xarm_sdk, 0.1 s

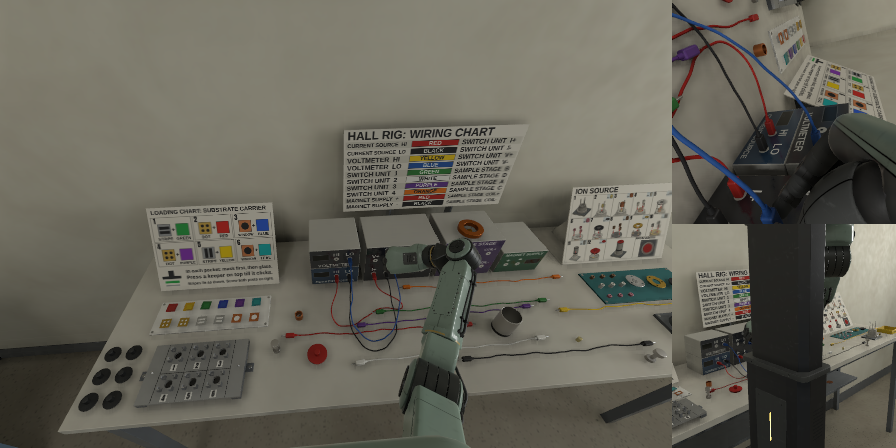R 265 660 126, -3 64 -77, -100 -1 3, 0, tips 19 42 149, 21 69 151, 8 54 75, -13 52 67. Base. Head 86 42. Camera 36 84 841, 5 74 -67, 100 -7 0
arm.set_servo_cartesian([265.1, 660.3, 126.3, 177.6, 39.8, -91.1])
arm.set_gripper_position(3)
arm.move_thumb(19.4, 42.2, 148.6)
arm.move_index(21.4, 69.4, 150.8)
arm.move_middle(7.9, 54.0, 75.4)
arm.move_ring(-13.4, 51.8, 66.8)
base.move(0.0, 0.0, 0.0)
head.move(85.9, 41.9)

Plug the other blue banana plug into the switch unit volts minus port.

arm.set_servo_cartesian([264.5, 665.6, 127.1, 177.6, 39.9, -91.1])
arm.set_gripper_position(4)
arm.move_thumb(21.0, 51.4, 146.6)
arm.move_index(23.5, 59.4, 147.6)
arm.move_middle(7.8, 54.0, 75.7)
arm.move_ring(-13.4, 51.8, 66.7)
base.move(-0.1, 0.0, 0.0)
